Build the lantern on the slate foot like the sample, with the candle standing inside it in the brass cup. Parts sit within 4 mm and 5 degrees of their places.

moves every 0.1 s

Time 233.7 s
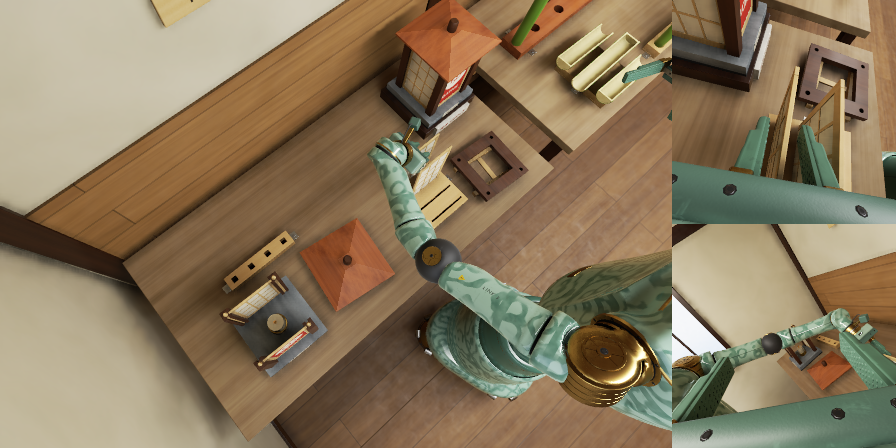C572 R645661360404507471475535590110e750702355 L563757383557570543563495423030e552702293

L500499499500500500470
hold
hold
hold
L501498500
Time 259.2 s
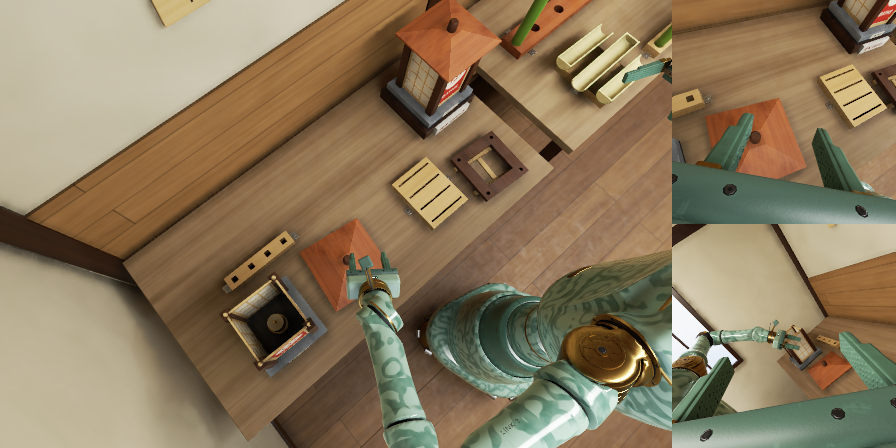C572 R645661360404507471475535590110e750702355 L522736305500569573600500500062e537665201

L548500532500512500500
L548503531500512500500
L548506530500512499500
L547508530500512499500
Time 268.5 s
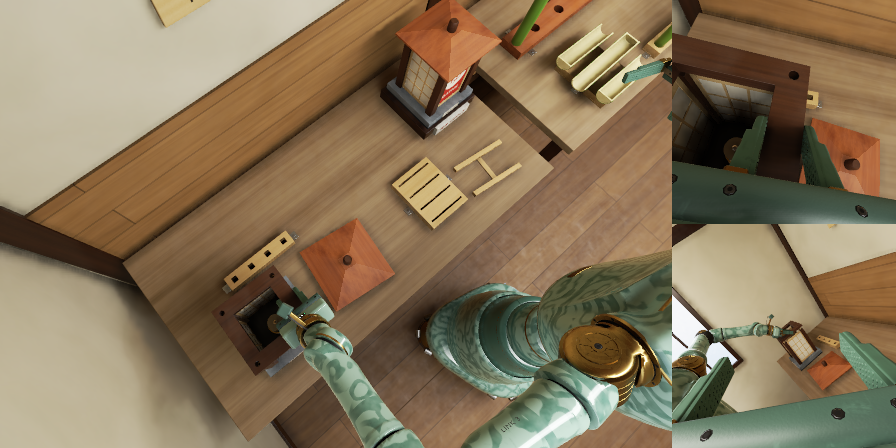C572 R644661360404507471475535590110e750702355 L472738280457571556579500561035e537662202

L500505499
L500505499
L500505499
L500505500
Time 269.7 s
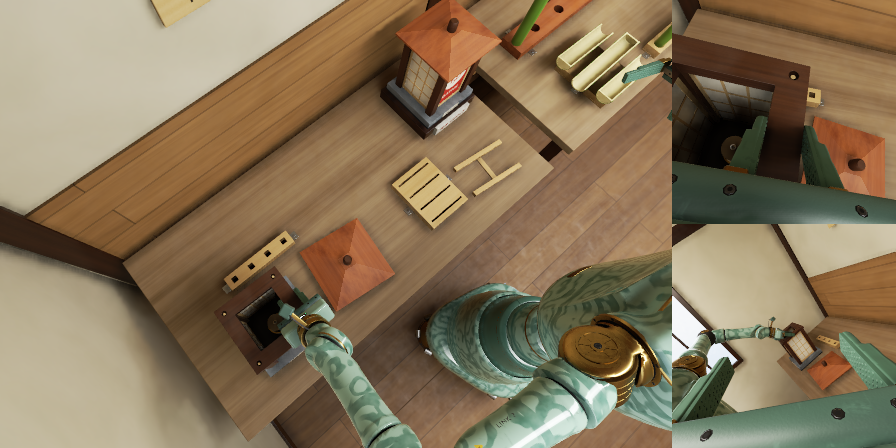C572 R644661360404507471475535590110e750702355 L472742280456570556579500561035e535664203

L500500499
hold
hold
L500500499500500500526
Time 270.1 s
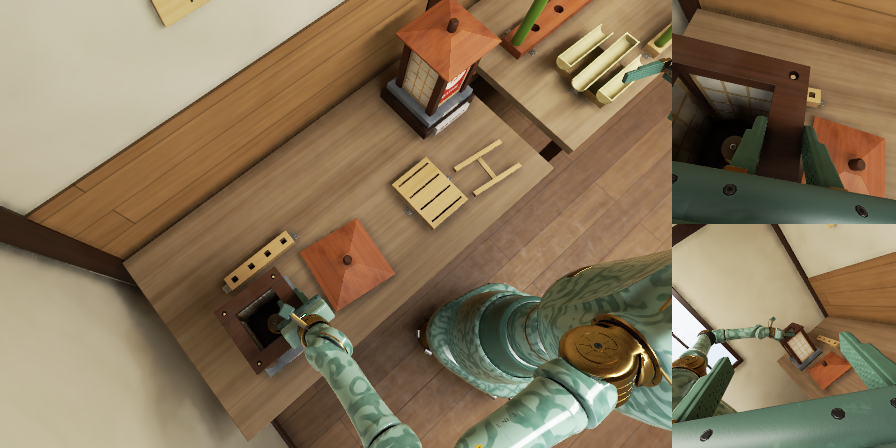C572 R645661360404507471475535590110e750702355 L472742280456570556579500561035e535664203

hold
hold
hold
hold
L501494499
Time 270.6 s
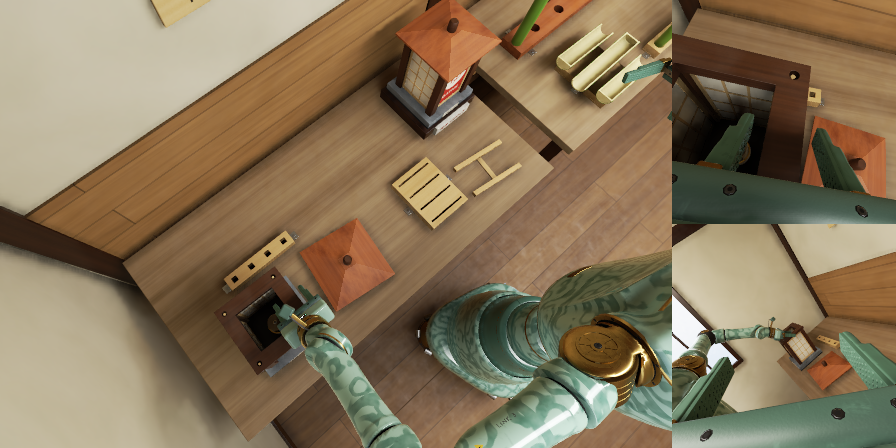C572 R645661360404507471475535590110e750702355 L472742280457570556579501561061e536664203

L502484497500500499494
L504479502500501500500
L507481511500503500500
L509487526500505500500
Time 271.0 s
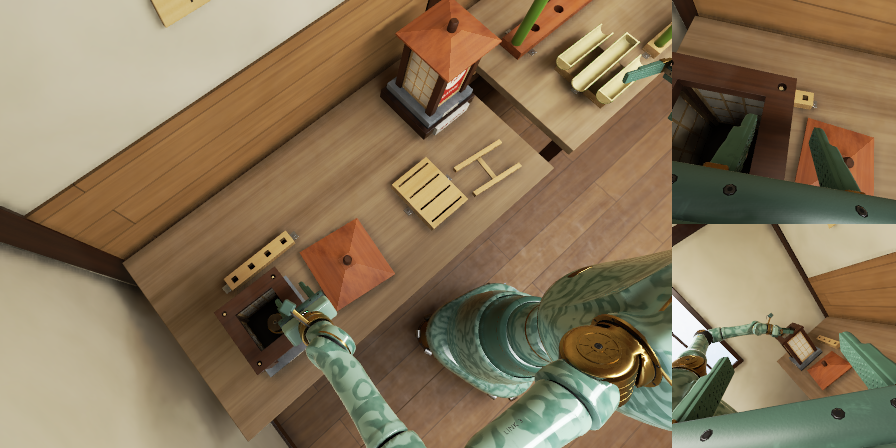C572 R645660360404507471475535590110e750702355 L474734283458570557581500559055e537661201

L512494543500508500500
L517503549500510500500
L523511548500511499500
L529520537500510499500
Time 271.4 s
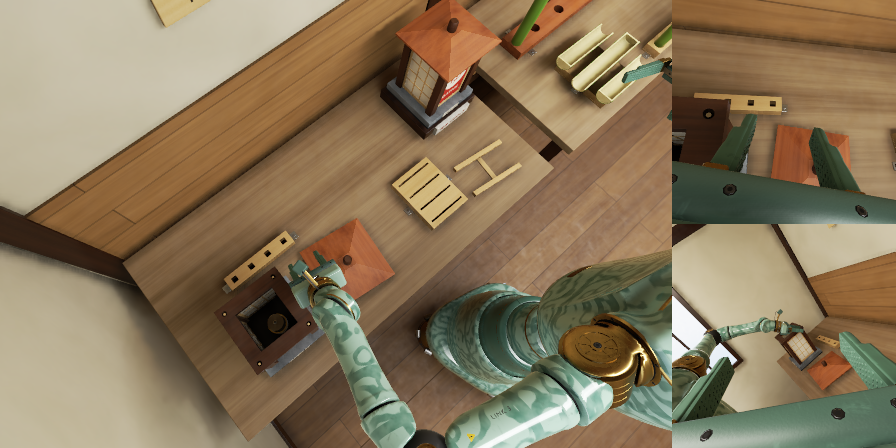C572 R644661360404507471475535590110e750702355 L483737303468571563589500546055e532668209

L535529523500509500500
L538535511501508500500
L539539504501508500500
L537540501500507500500
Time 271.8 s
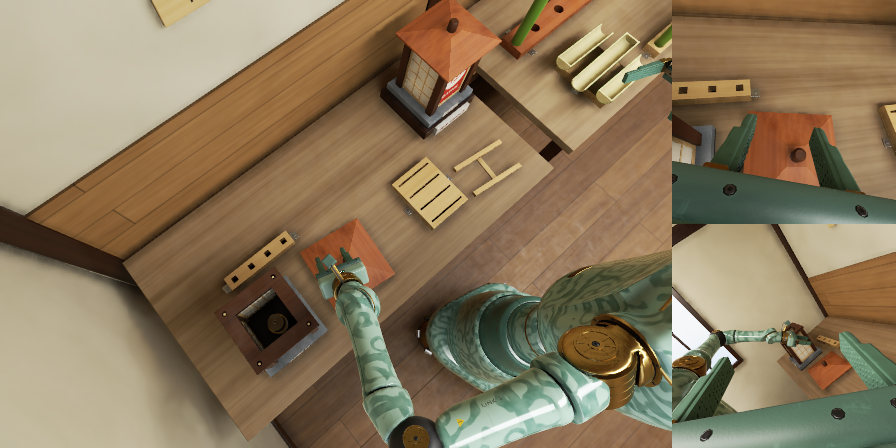C572 R645660360404507471475535590110e750702355 L499753307475571566594500535055e530673213

L535542501500506500500
L527535501500505500500
L514523500
L506516500500501500500e502514501
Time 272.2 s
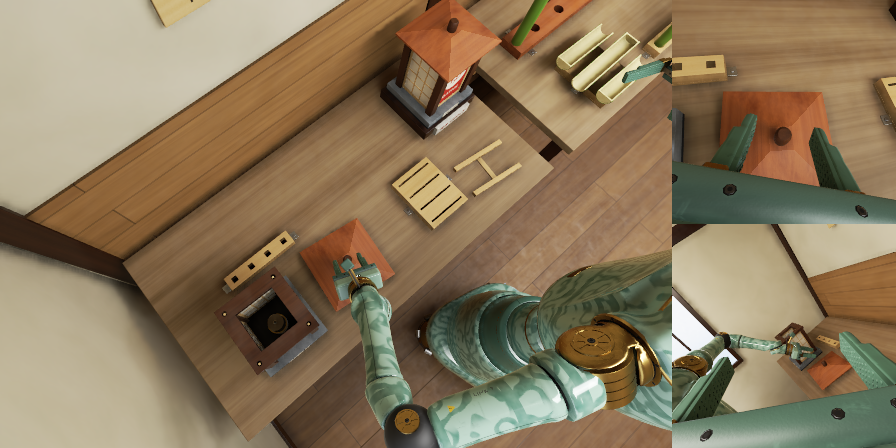C572 R645661360404507471475535590110e750702355 L508766308479571567596500529055e530679217

L504514499e504517498
L503515498500500500500e504517497
L503514499e504515499
L503513499500501500500e504514499
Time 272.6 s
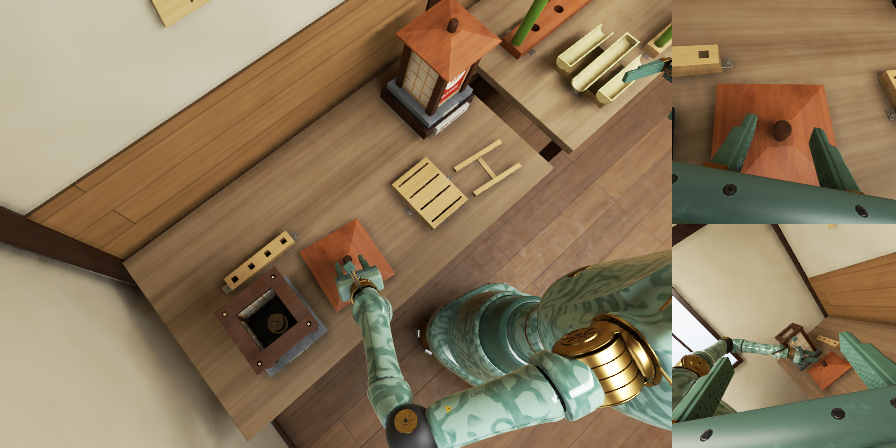C572 R645660360404507471475535590110e750702355 L510772307480571568596500529055e531686216

L503517499
L501516500
L500509500
L501503500
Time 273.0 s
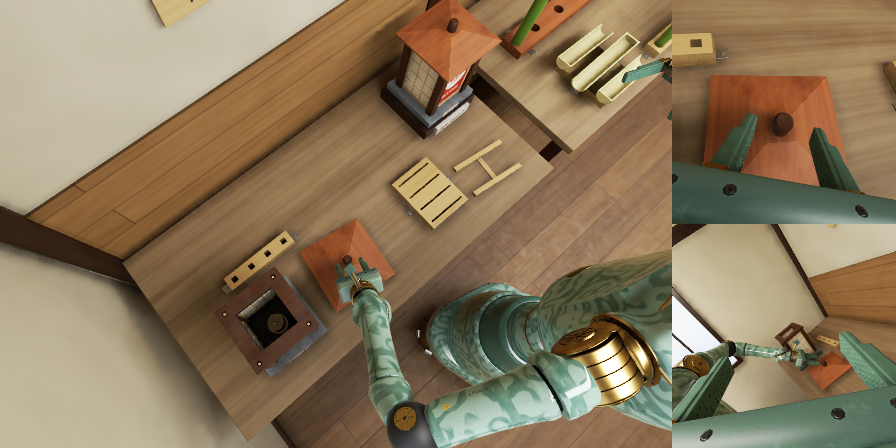C572 R644661360404507471475535590110e750702355 L510777307481571568596500528055e532691216

hold
hold
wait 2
L500499499
hold
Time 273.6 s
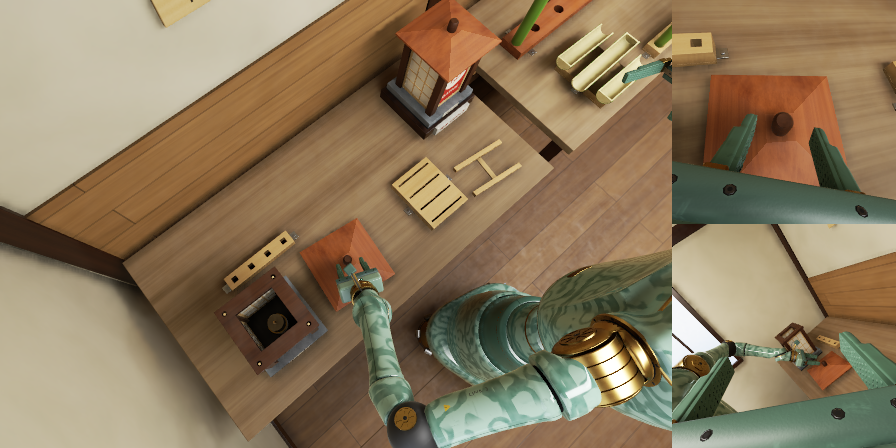C572 R645661360404507471475535590110e750702355 L510777307481571568596500528055e532691216

hold
L499501500
L498506504
L498512509e504518506
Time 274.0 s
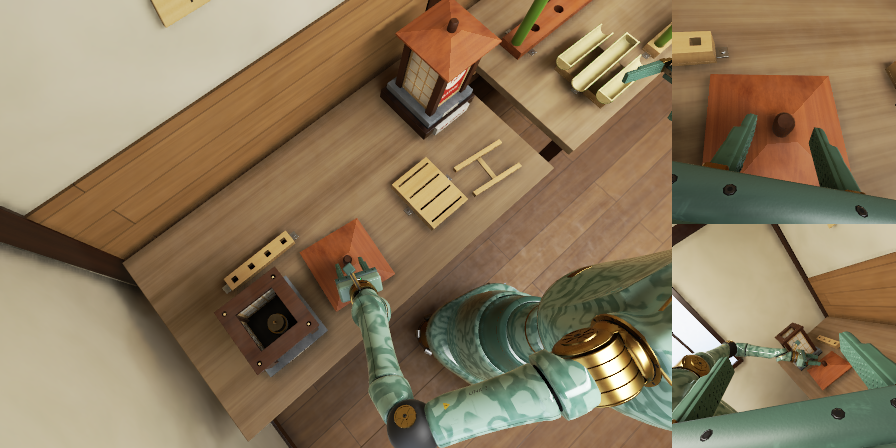C572 R645660360404507471475535590110e750702355 L510779309481571568596499528055e532693217

L497516512
L497519512
L497516512501500501500
L498513509e505517508
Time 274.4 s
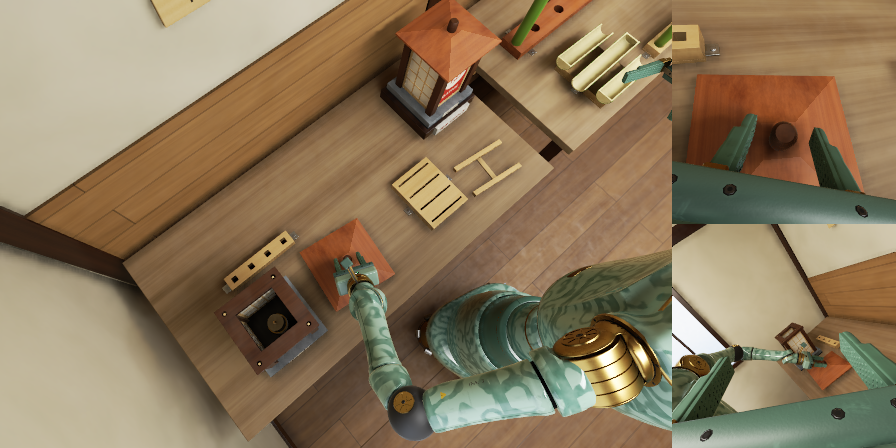C572 R644661360404507471475535590110e750702355 L509787314480570568596500528055e534701222

L499507504e504510504
L500502501e501503501
hold
L500499500500500500460
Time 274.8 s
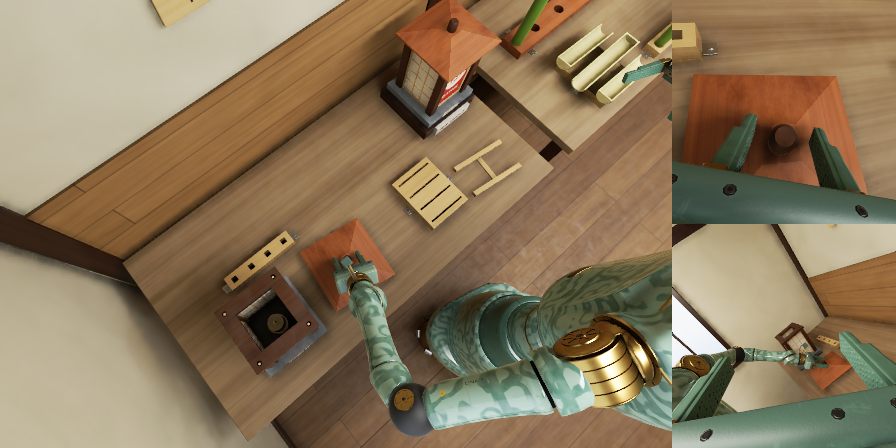C572 R645661360404507471475535590110e750702355 L508788314480570568596500528055e535704223

L500499500500500500460
L500500499500500500460
L500500499500500500476
L500498499
L500490499
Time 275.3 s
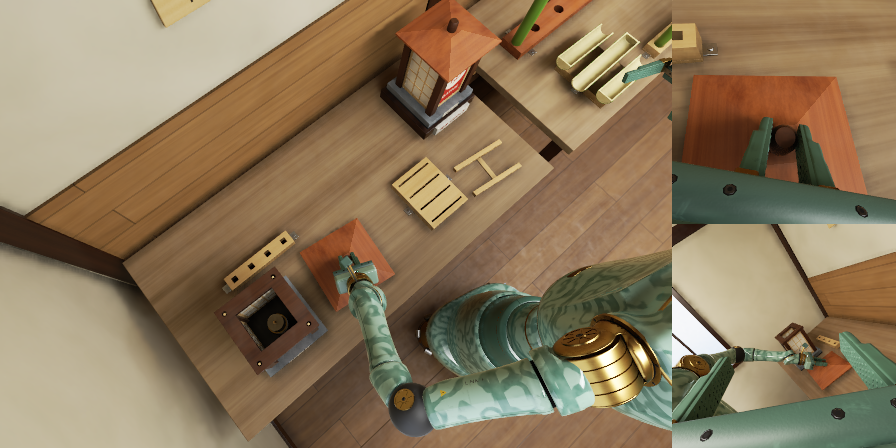C572 R645661360404507471475535590110e750702355 L508788314480570568596500528025e535704223

L500479500e498490492
L500466500
L500455500
L500448500
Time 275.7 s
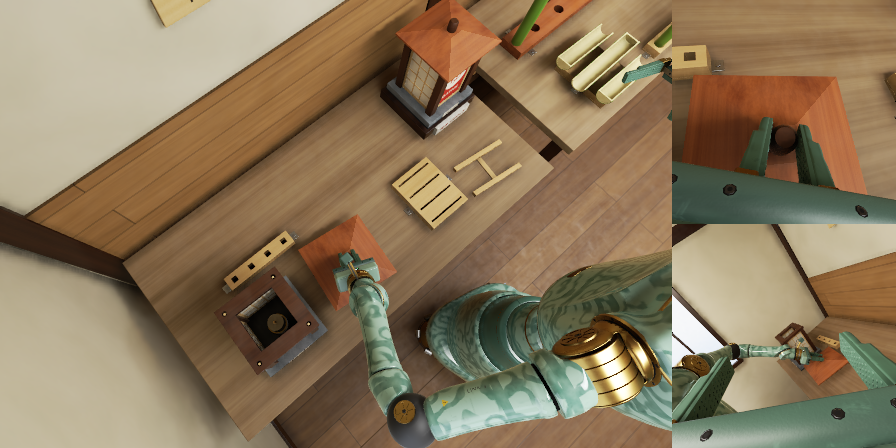C572 R644660360404507471475535590110e750702355 L508775314480571568596500528025e533695219

L500446500
L500446501
L500446501
L500445501
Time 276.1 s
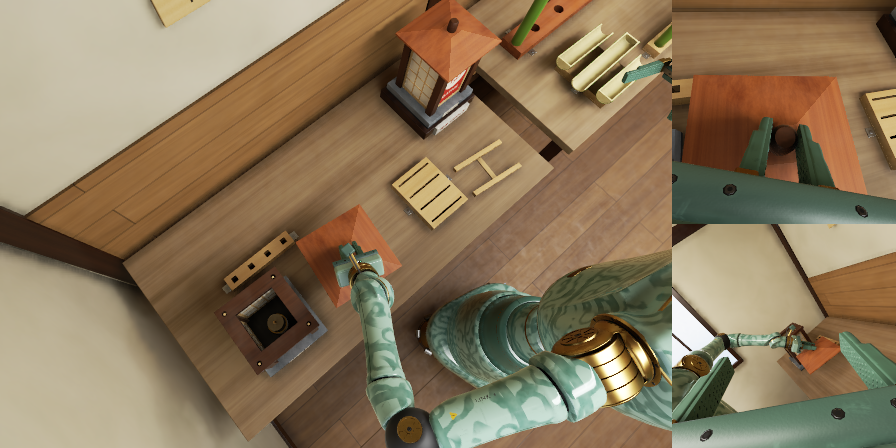C572 R644661360404507471475535590110e750702355 L508752314480571568596500528025e530677215

L500445500
L497446498
L492449494
L483457484500499500500e511455494
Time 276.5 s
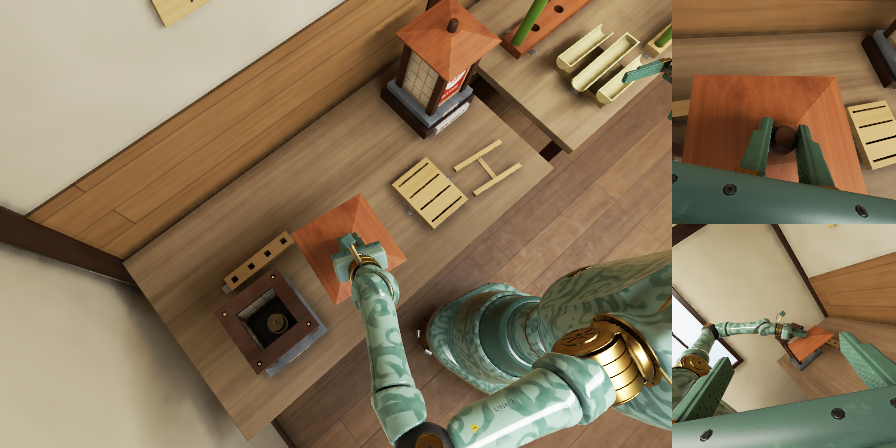C572 R644661360404507471475535590110e750702355 L507730313481571568596500528025e532658213

L473467475500498500500
L464480468501497501500
L459491465501496501500
L459497464
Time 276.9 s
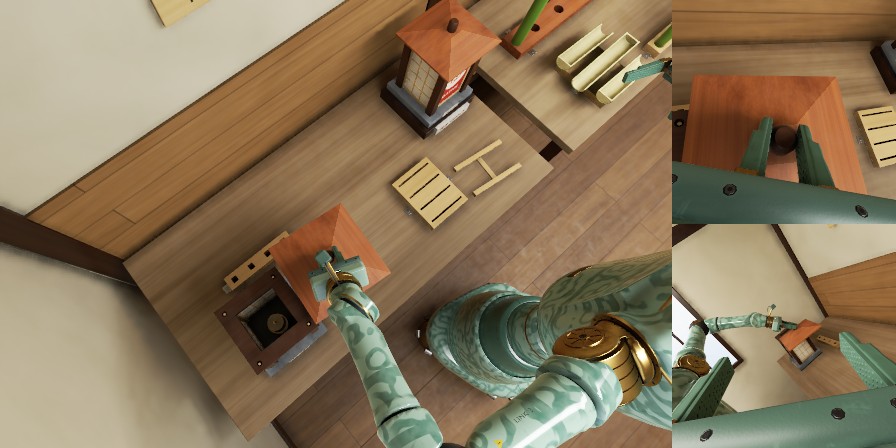C572 R645661360404507471475535590110e750702355 L493721301478571567595499531025e536650207

L461499464500498501500
L462499464500497501500
L462499463500497501500
L461499463500497501500
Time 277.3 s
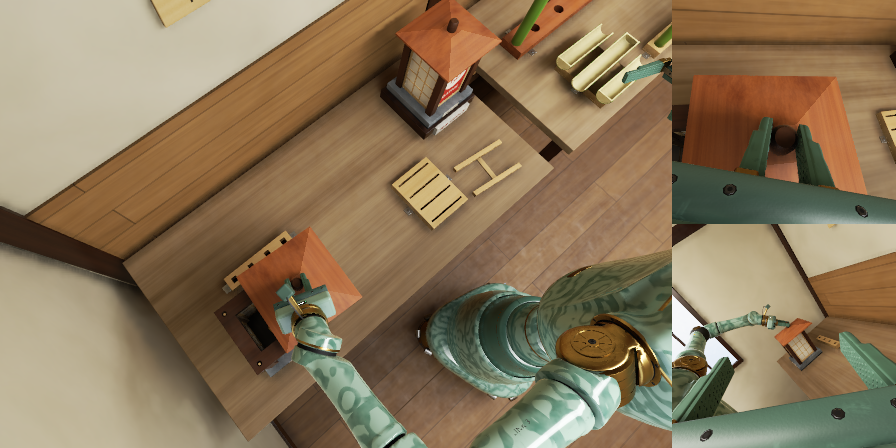C572 R645661360404507471475535590110e750702355 L476721286476570567594499535025e538656202

L462499464499497500500
L466499469499497500500
L472499474500498501500
L483503483
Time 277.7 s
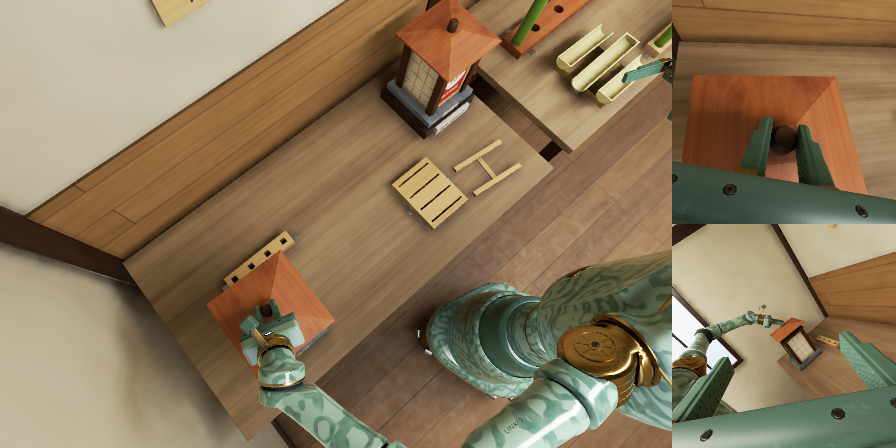C572 R644661360404507471475535590110e750702355 L461721272474570566593499538025e536661203

L492505491500499501500
L498504497
hold
hold
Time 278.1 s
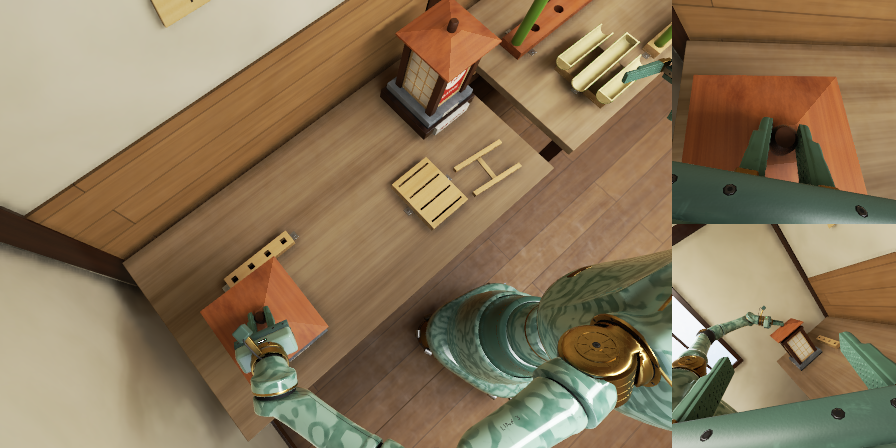C572 R644661360404507471475535590110e750702355 L458723270473570566592500539025e535662204

hold
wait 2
L501500500
L501502501
L501504501
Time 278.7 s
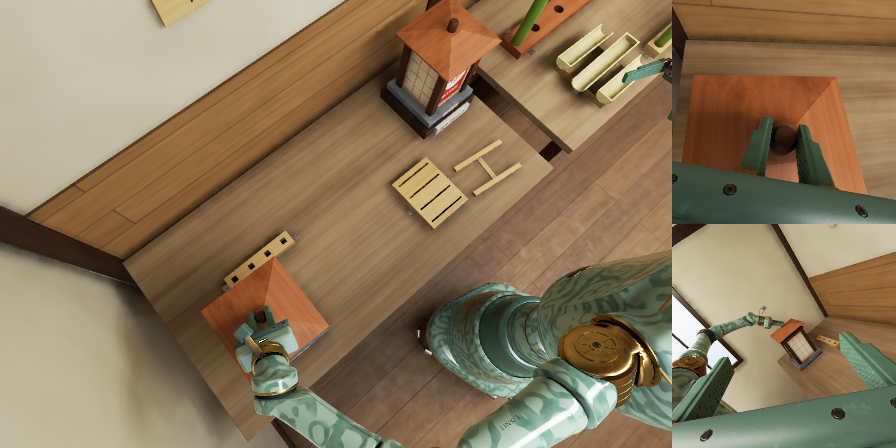C572 R644661360404507471475535590110e750702355 L458724270473570566592500538025e535662204

L501504500
L501504499
L501504499
L500504500
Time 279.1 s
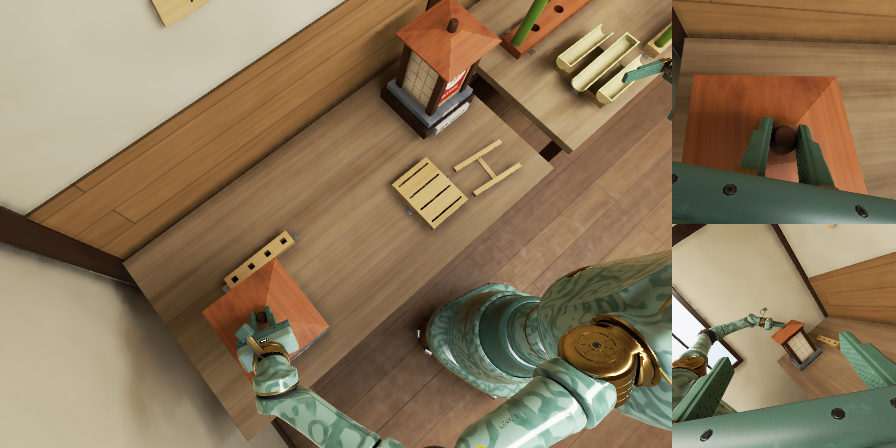C572 R644661360404507471475535590110e750702355 L458727270472570566592500538025e535663204

L500504500
L501504500
L501504500
L501504499
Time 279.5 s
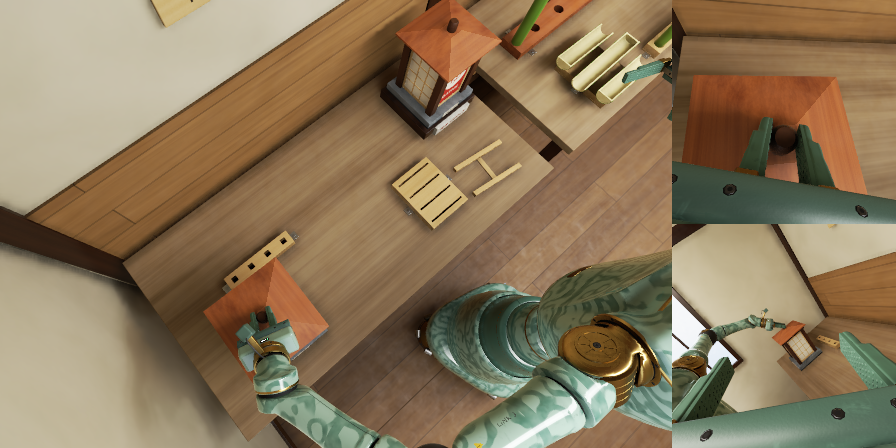C572 R645660360404507471475535590110e750702355 L458728270473570566592500538025e535664205

hold
L500499500
hold
hold
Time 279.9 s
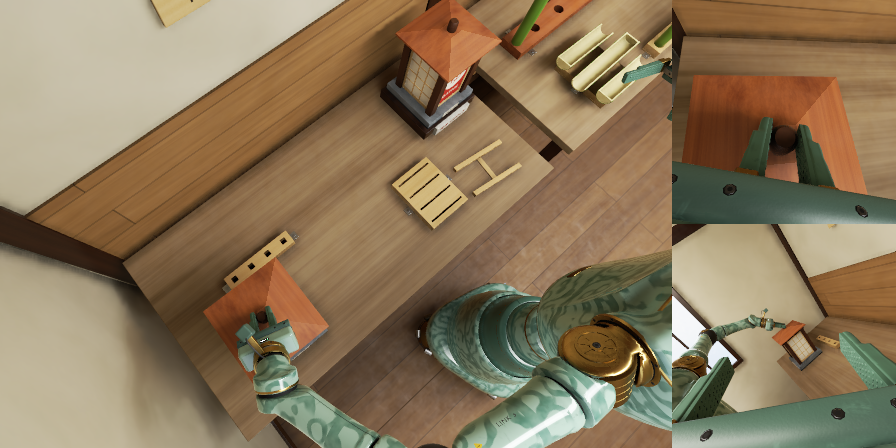C572 R644661360404507471475535590110e750702355 L458728270473570566592500538025e535664205

hold
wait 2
L500500500500500500531
hold
L501500500
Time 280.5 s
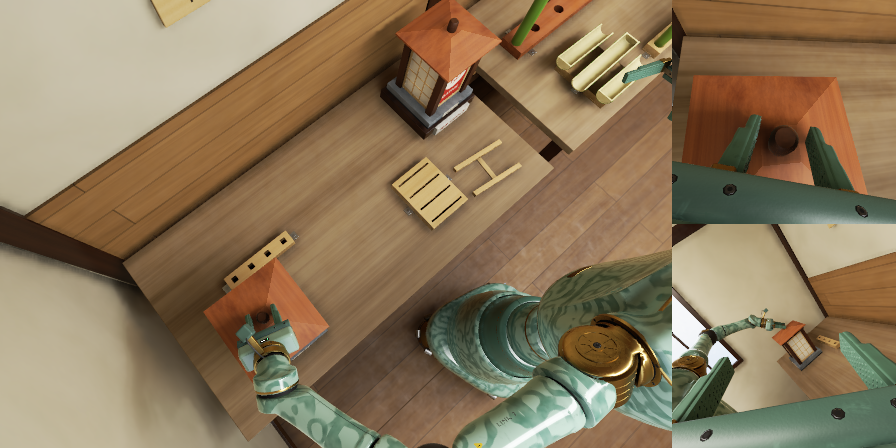C572 R645660360404507471475535590110e750702355 L458729271473570566592500538056e534664205

hold
L500498499
L501491498
L502482497
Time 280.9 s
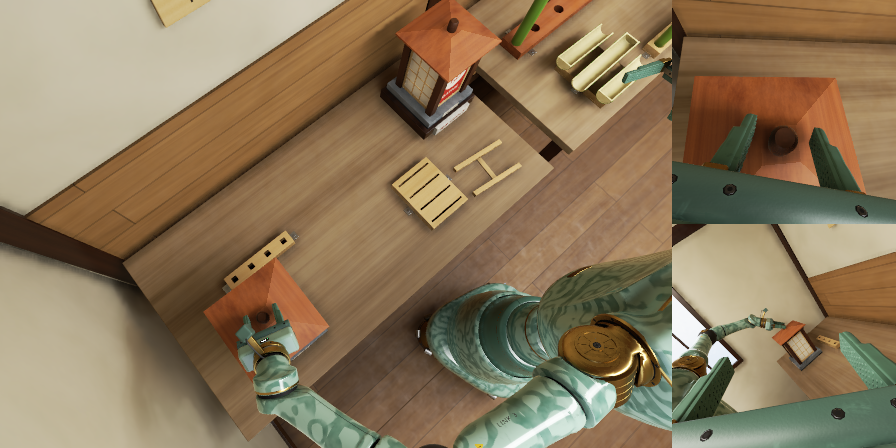C572 R644661360404507471475535590110e750702355 L458727270472570566592500539056e535663204

L503471495
L503461493500500499540
L506458487500500499540
L510459480500500500524
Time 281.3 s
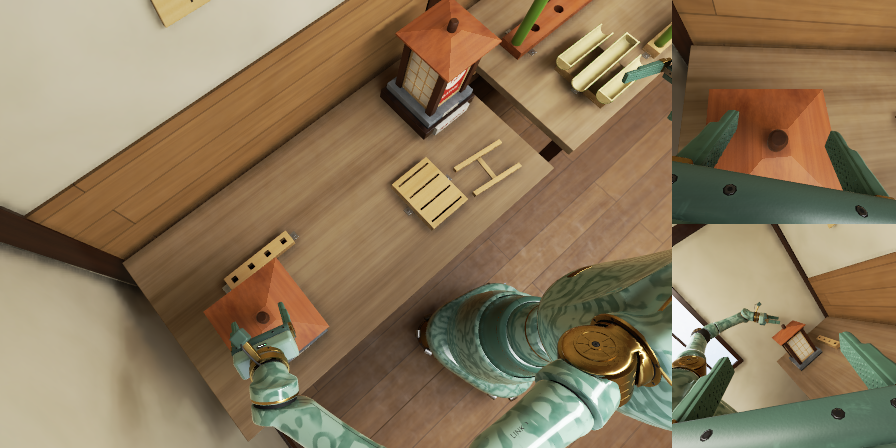C572 R644661360404507471475535590110e750702355 L460712267473570566592500539096e539656200

L511462477
L510467479
L507476484
L504484490
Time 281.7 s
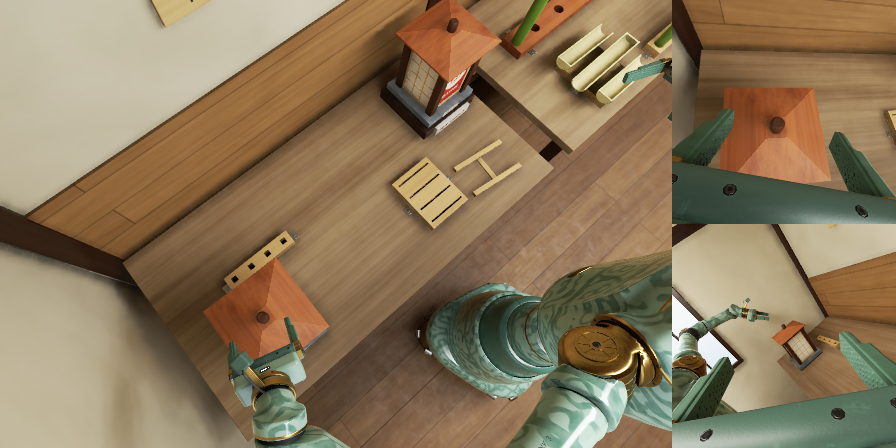C572 R645660360404507471475535590110e750702355 L464698258472570566592500539099e545649194

L502492495
hold
hold
hold
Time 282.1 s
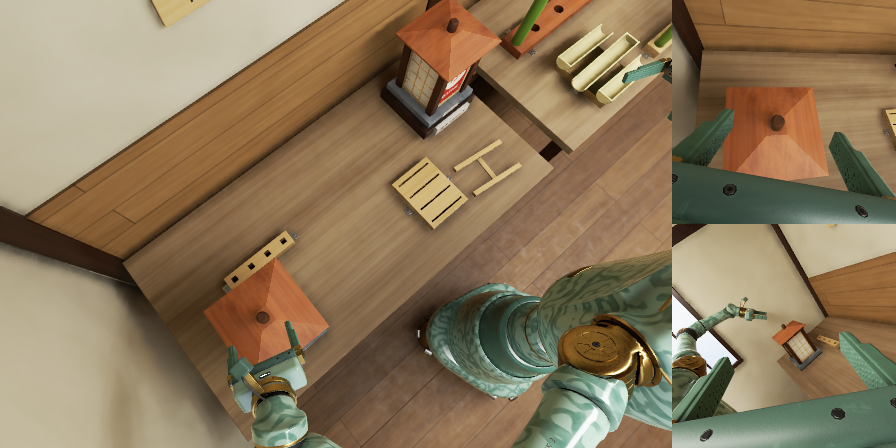C572 R645661360404507471475535590110e750702355 L464696257473570566592500539099e546648194

hold
hold
hold
hold
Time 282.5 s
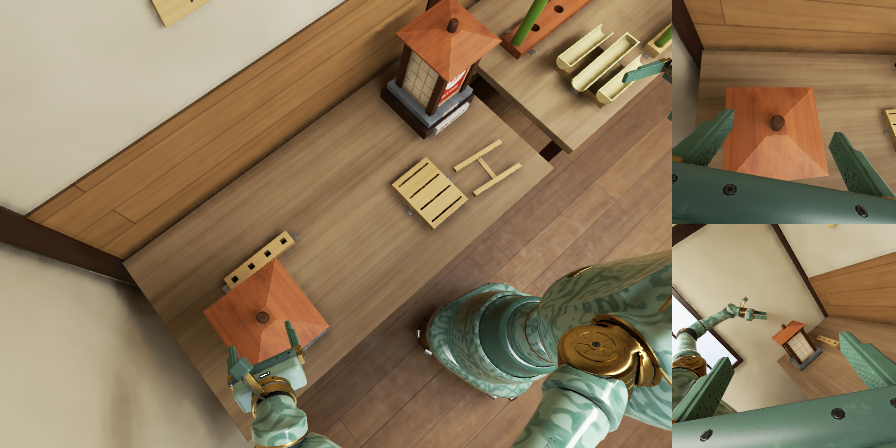C572 R645661360404507471475535590110e750702355 L464696257473570566592500539099e546648194

hold
hold
hold
hold
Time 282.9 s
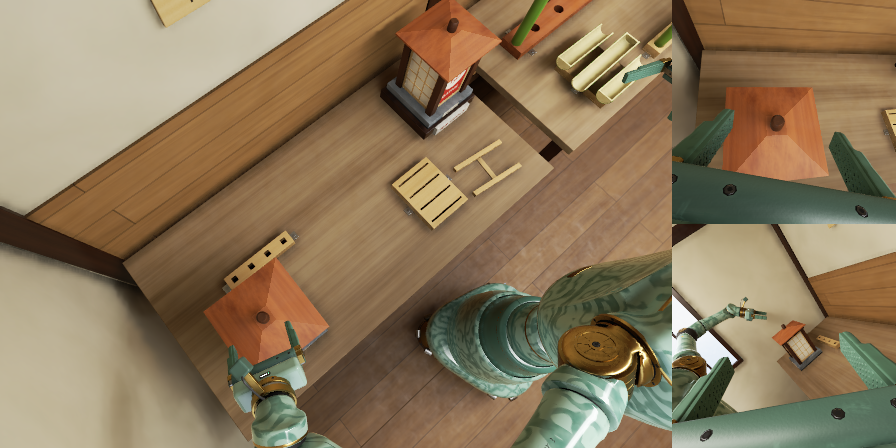C572 R645661360404507471475535590110e750702355 L464696257473570566592500539099e546648194

done
